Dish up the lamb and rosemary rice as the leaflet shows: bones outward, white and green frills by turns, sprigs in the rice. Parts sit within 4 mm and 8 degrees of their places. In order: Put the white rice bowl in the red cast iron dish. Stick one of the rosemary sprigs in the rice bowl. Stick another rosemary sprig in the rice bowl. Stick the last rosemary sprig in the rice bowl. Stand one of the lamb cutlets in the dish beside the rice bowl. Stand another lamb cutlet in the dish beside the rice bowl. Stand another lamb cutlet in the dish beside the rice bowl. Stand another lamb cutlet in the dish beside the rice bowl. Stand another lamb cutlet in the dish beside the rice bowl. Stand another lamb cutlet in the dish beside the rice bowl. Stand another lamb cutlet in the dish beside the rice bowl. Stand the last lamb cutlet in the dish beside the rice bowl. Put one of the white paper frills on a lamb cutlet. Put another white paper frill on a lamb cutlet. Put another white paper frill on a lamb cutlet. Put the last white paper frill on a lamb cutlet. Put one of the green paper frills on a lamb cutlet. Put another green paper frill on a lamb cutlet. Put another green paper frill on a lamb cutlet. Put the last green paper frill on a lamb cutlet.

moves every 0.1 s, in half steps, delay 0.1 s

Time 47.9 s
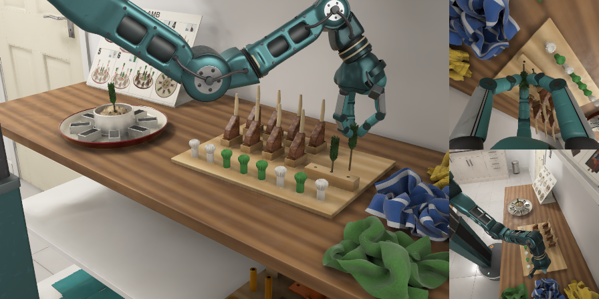C523 R566596508500600509410497543010t500486651i512507652m489506652e490564496

R500470500
R498486501
R500494500
hold
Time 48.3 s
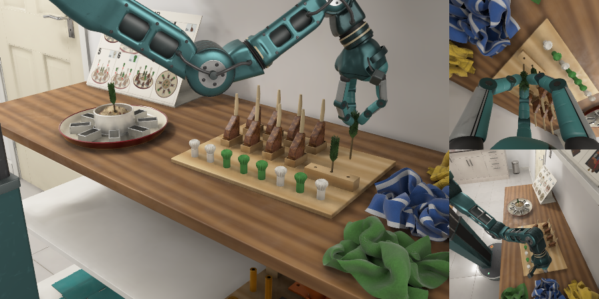C523 R566591508500600509410496543010t500486651i512507652m489506652e492562497

hold
R496496517500498496500
R487490537499494492500
R470484565496488489500
R453482583492482490500
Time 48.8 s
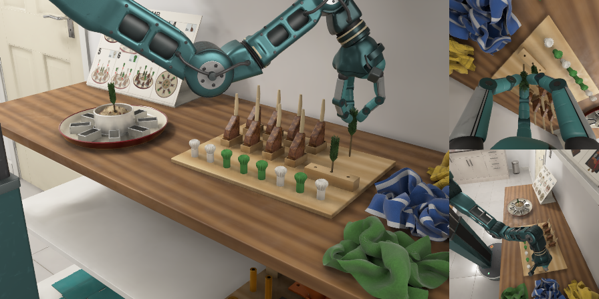C523 R565590512503600509409499541010t500486651i512507652m489506652e490563498

R431482598489474494500
R415484602487470499500
R405486599486468503500
R399488595487468505500
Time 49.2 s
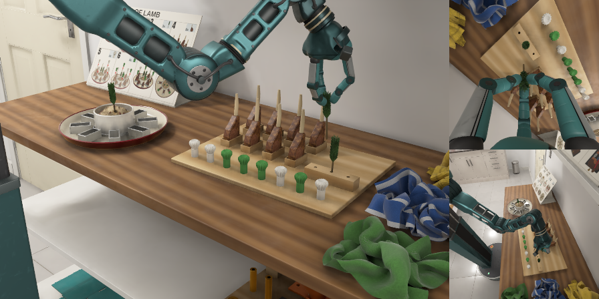C523 R552586530507600503404506526010t500486651i512507652m489506652e482568509

R395490590491466505500
R395492588494466507500
R393490584494466507500
R391490583496464506500
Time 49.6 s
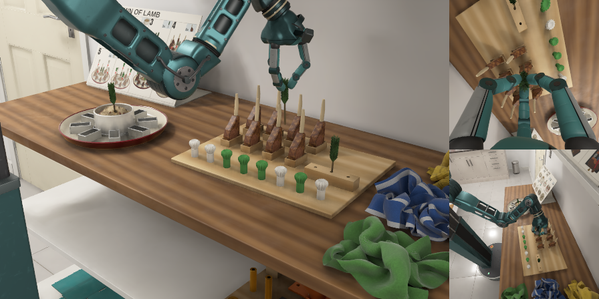C523 R531584549505600497400505502010t500486651i512507652m489506652e472571519

R388492582498462505500
R389492579498462505500
R387492578500462504500
R385492574499460503500
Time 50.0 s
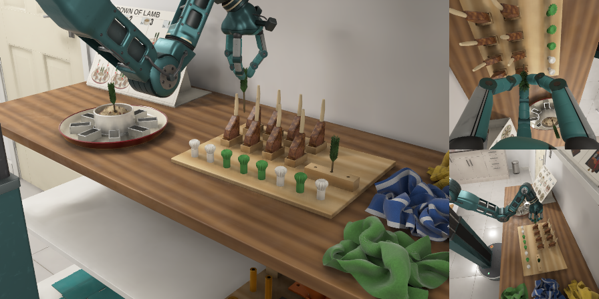C523 R508582565503600495403502476010t500486651i512507652m489506652e461573528

R384494573501460502500
R384494571501460502500
R383494569501460504500
R380492566501460504500i488492493m511493494
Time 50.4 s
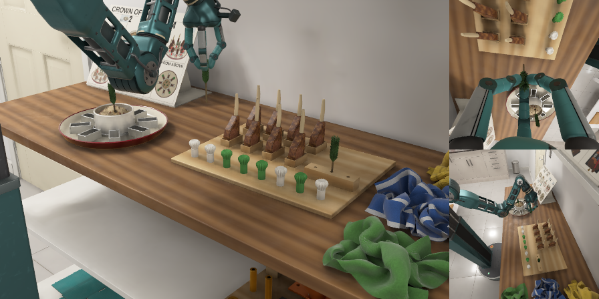C523 R485581580503600496413501450010t500486651i512507652m489506652e449573534

R379494564501462502500i488492493m511493494
R377494560501464502500i488492493m511493494
R375498559503464503500i488492492m511492493
R374502557503466503500i488492492m511492493
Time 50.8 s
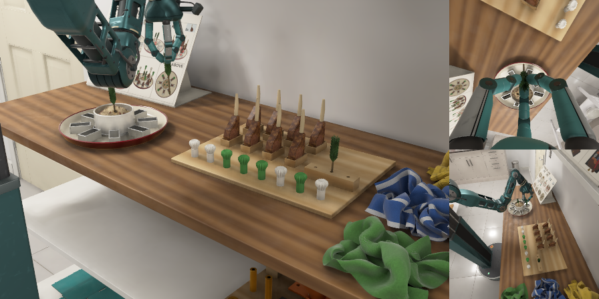C523 R460579594503600496430500429010t500486651i512507652m489506652e437572540

R377512554503468503500i488492492m511492493
R384520549503470501500i488492493m511492493
R404534539503476501500i488492493m511492493
R427544528501482502500i488492493m511492493
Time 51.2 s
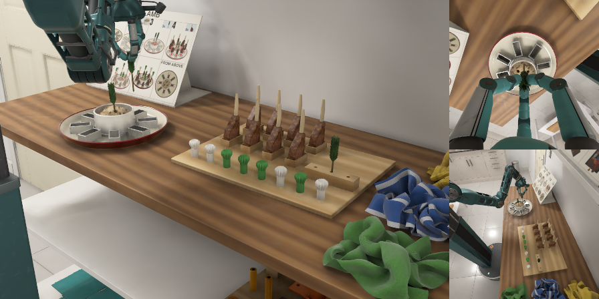C523 R435581605503600499449500414010t500486651i512507652m489506652e424570543

R459548516501490502500i488491493m511492493
R481542507i488491493m511492493
R496528501i488491493m511492493
Ri488491493m511492493
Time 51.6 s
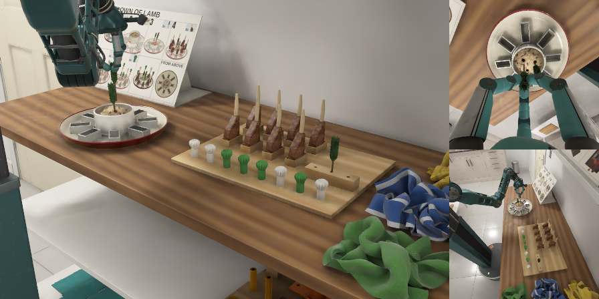C523 R424590609503600499456500410010t500486651i512507652m489506652e420572541

Ri488491493m511492493
Ri488491493m511492493
R500500500500498500500i488491493m511492493
R504502500i488491493m511492494
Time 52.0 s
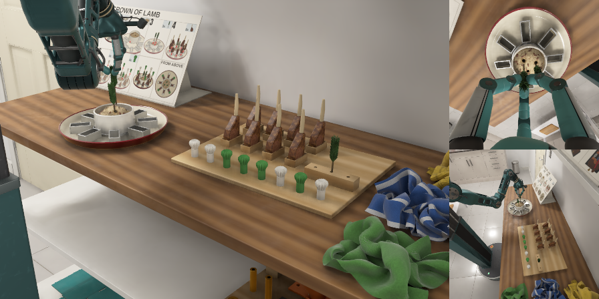C523 R424592609502600499456500410010t500486651i512507652m489506652e420573540

R509502501i489491493m511492494
R513504499501500502500i489491493m511492494
R509506501i489491493m511492493
R504510500i489491493m511492493
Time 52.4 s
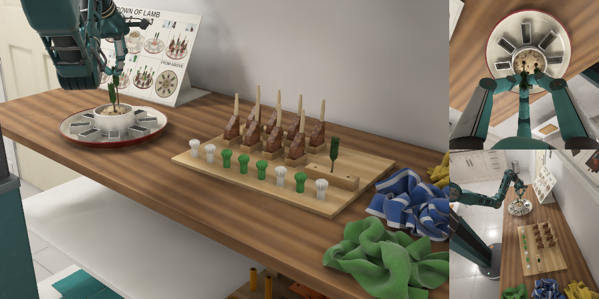C523 R426592609502600500457500410010t500486651i512507652m489506652e421573540

R502510499i489491493m511492493
R502512499i489491493m511492493
R500512500i489491493m511492493
R497512499i489491493m511492493
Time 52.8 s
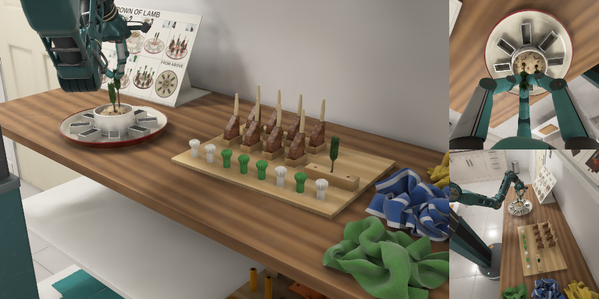C523 R426595609502600500457500410010t500486651i512507652m489506652e421574539

R495510498i489491493m511492493
R495510498i489491493m511492493
R495512498i489491493m511492493
R495512498i489491493m511492493
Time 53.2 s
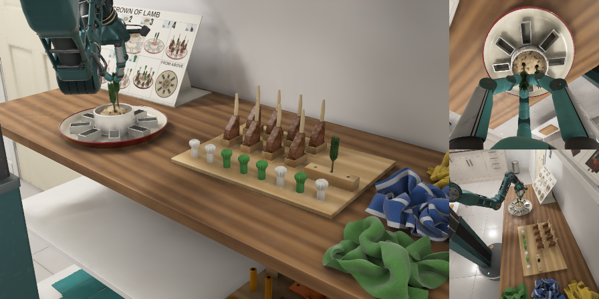C523 R425597609502600500457500410010t500486651i512507652m489506652e421575538

R496510500i489491493m511492493
R497510499i489491493m511492493
R500512500i489491493m511492493
R500512500i489491493m511492493
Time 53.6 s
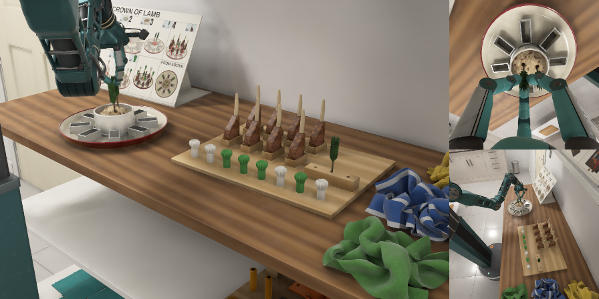C523 R425599609502600500457500410010t500486651i512507652m489506652e420576537

R500512500i489491493m511492493
R499512498i489491493m511492493
R499510498i489491493m511492493
Ri489491493m511492493
